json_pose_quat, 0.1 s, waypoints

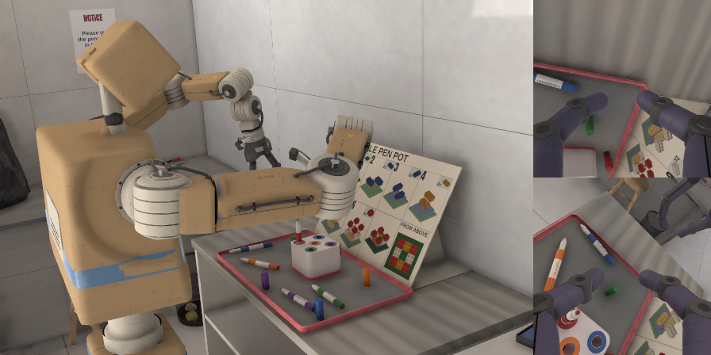R 443 55 1000, -16 82 -55, 74 46 48, 29, tips 0 -23 146, 0 23 147. L 481 270 956, 22 0 -98, 92 32 20, 25, tips 0 21 146, 0 -20 146. Base. Camera -197 -1173 1439, 41 87 -27, 89 -44 -7
{"right": {"position": [0.443, 0.055, 1.000], "rotation": [0.258, -0.331, -0.816, -0.399], "gripper": 0.029, "thumb": [0.000, -0.023, 0.146], "index": [0.000, 0.023, 0.147]}, "left": {"position": [0.481, 0.270, 0.956], "rotation": [0.088, 0.579, 0.808, 0.063], "gripper": 0.025, "thumb": [0.000, 0.021, 0.146], "index": [0.000, -0.020, 0.146]}, "base": [0.000, 0.000, 0.000]}

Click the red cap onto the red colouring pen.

{"right": {"position": [0.461, 0.056, 0.991], "rotation": [0.081, -0.189, -0.921, -0.331], "thumb": [0.000, -0.024, 0.146], "index": [0.000, 0.024, 0.147]}, "left": {"rotation": [0.089, 0.581, 0.807, 0.060], "gripper": 0.024, "index": [0.000, -0.020, 0.147]}}
